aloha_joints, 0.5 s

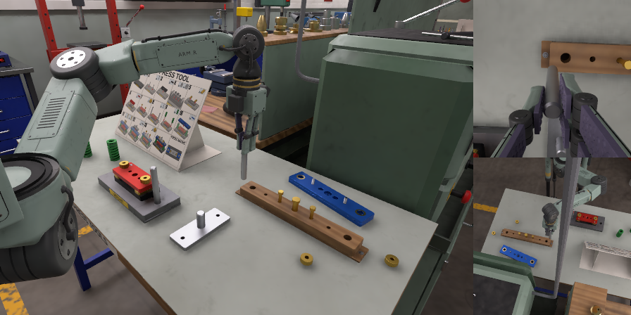R joints -55 114 78 95 -116 -98 134, 716 22 158, 0 0 -100, 3 -100 0, 14. Torso joints 611. Base. Camera 198 -429 485, 65 60 -47, 68 -73 2
[-0.963, 1.996, 1.363, 1.658, -2.017, -1.719, 2.335, 0.12, 0.611, 0.000, 0.000, 0.000]

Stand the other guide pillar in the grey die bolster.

[-1.283, 2.001, 1.256, 1.792, -2.070, -1.751, 2.330, 0.00, 0.611, 0.000, 0.000, 0.000]
